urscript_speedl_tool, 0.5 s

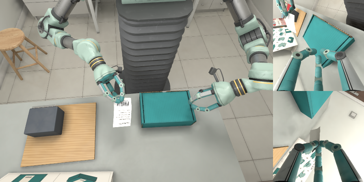R -63 532 240, 53 29 -79, 16 -96 -25, 0, tips 0 -8 146, 6 3 146, -6 3 146. L 238 568 243, -76 65 -7, 24 38 89, 12, tips 0 14 147, 12 -7 146, -12 -7 147. Base. Camera 697, 1 89 46, 100 -1 0

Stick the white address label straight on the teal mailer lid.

speedl(in_tool([0.211, 0.021, 0.102, 0.06, -0.03, 0.01]), a=5) # right
rq_move(255) # right
set_thumb([0.000, 0.000, 0.000]) # right
set_index([0.000, 0.000, 0.000]) # right
set_middle([0.000, 0.000, 0.000]) # right
speedl(in_tool([0.035, -0.065, 0.065, 0.00, 0.00, 0.00]), a=5) # left
rq_move(233) # left
set_thumb([0.000, 0.000, 0.000]) # left
set_index([0.000, 0.000, 0.000]) # left
set_middle([0.000, 0.000, 0.000]) # left
set_base([0.000, 0.000, 0.000])
